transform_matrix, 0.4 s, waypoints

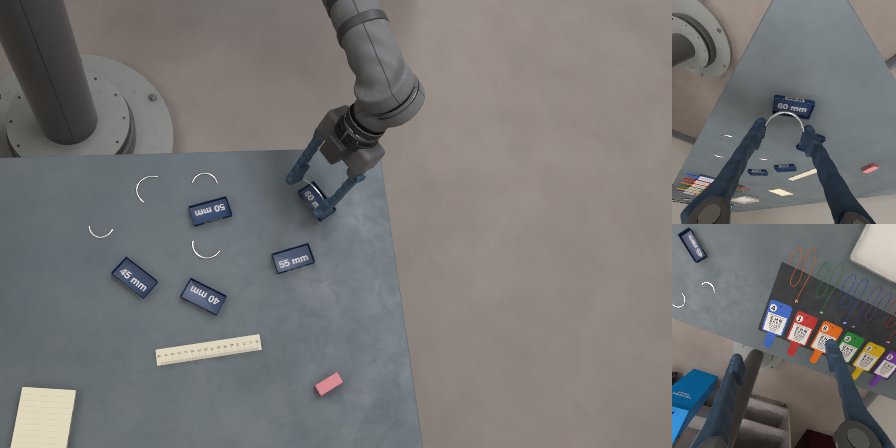R 420 -341 207, 0 0 -100, 2 -100 0, 124. L 710 160 50, 0 -41 -91, 100 1 0, 55. Camera 982 -226 1110, -18 34 -92, 60 78 17
right matrix: 1.000 0.023 -0.003 0.420 0.023 -1.000 -0.001 -0.341 -0.003 0.001 -1.000 0.207; gripper: 0.124
left matrix: -0.006 1.000 0.005 0.710 0.912 0.007 -0.411 0.160 -0.411 0.002 -0.912 0.050; gripper: 0.055

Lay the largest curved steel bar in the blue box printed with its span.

right matrix: 1.000 0.022 -0.003 0.420 0.022 -1.000 -0.001 -0.341 -0.003 0.001 -1.000 0.207
left matrix: -0.005 1.000 0.005 0.719 0.912 0.007 -0.409 0.169 -0.410 0.003 -0.912 0.050; gripper: 0.052
